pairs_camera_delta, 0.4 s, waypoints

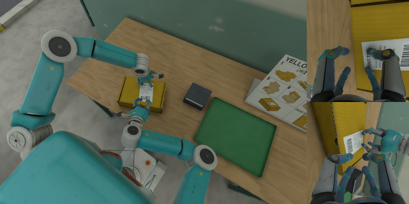R -48 8 734, 17 -57 80, 74 -46 -49, 32, tips 0 -23 123, 22 0 123, 0 22 123, -23 0 123. L -36 -125 840, 9 18 98, 54 82 -20, 54, tips 0 34 123, 34 0 123, 0 -34 123, -33 0 124. Base. Camera 1632, -4 -38 -92

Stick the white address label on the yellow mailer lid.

R: position x=+38 y=+5 z=-18 grip=-1 index index_x=+0 index_y=+0 index_z=+1 middle middle_x=+0 middle_y=+0 middle_z=+0 ring ring_x=+0 ring_y=+0 ring_z=+0 | L: position x=-3 y=+36 z=-19 rotation rx=-9.5 ry=-2.1 rz=-1.1 grip=-1 thumb thumb_x=+0 thumb_y=+0 thumb_z=+0 index index_x=+0 index_y=+0 index_z=+0 middle middle_x=+0 middle_y=+0 middle_z=+0 ring ring_x=-1 ring_y=+0 ring_z=-1
